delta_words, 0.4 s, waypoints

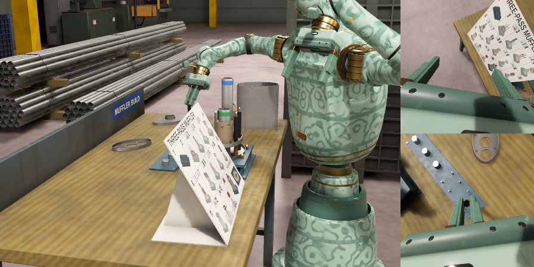R -51 448 2031, -36 84 -40, -74 0 68, 13. L 259 214 1264, -41 85 -33, -62 0 79, 110. Base. Camera 602, 0 28 96, 100 1 0

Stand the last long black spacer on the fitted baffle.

R right 28 up 81 near 116 ccw 27 close 3 L near 1 B500500500
